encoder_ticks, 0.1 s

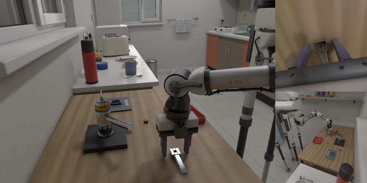R joints -61 101 96 113 79 78 -122, 690 21 18, -2 -7 -100, -95 31 0, 59. Torso joints 615. Base. Camera 1010 450 413, -40 -85 -35, -89 44 -5
1358,3195,3145,3334,2947,2931,658,59,615,0,0,2048

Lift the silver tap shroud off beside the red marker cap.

1366,3214,3117,3325,2920,2953,687,59,615,0,0,2048
